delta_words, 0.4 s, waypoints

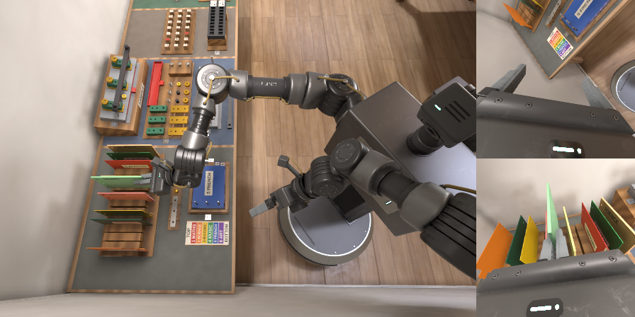R -370 895 294, -94 35 0, 0 0 100, 4. L 59 778 176, -60 78 -15, 68 61 41, 110. Base. Camera 1063, -3 92 38, 100 3 0

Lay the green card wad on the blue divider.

R right 44 up 71 away 6 tipnear 13 ccw 11 tipright 3 close 4 L right 0 B500500500
